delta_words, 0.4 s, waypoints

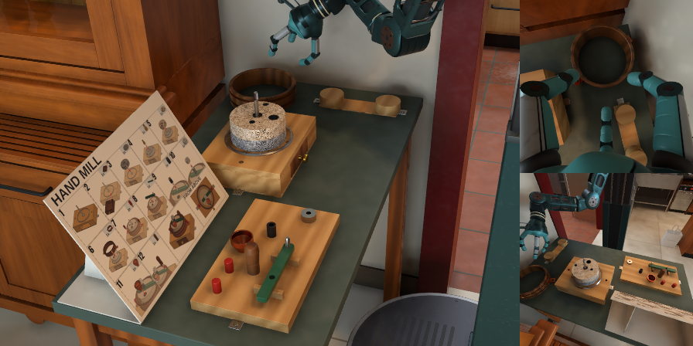R 34 807 1731, -38 85 37, 86 19 47, 79, tips 0 -54 153, 39 22 152, -39 22 153. Base. Camera 1785, -3 57 82, 100 6 0

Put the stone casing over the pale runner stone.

R right 1 up 1 near 1 tipnear 1 close 34t500517500i483491500m517491500
